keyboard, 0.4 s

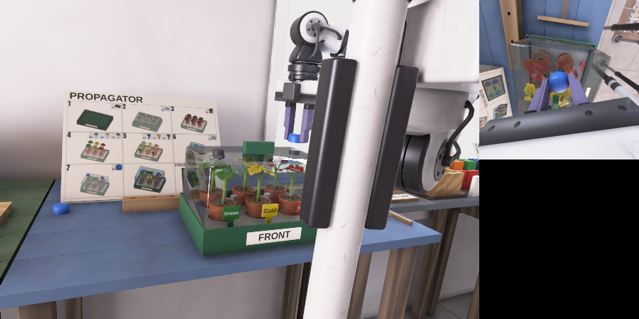R 134 90 710, 0 100 0, 67 0 -74, 33. Base. Camera 301, 2 21 98, 100 -8 0

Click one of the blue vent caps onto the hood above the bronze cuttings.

> f9 x33
